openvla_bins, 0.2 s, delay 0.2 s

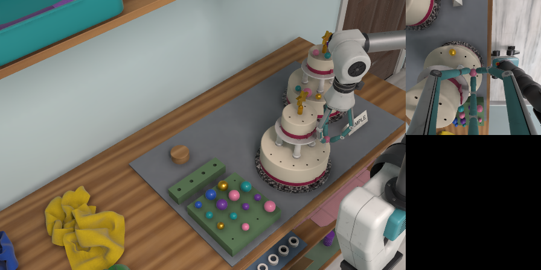R 379 8 1365, -1 69 73, 12 72 -68, 16, tips 0 -15 199, 12 7 199, -12 7 200. Camera 1158, -4 -70 -71

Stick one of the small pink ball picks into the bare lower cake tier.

128 128 128 128 128 128 1 128 128 128 128 128 128 128 128 128
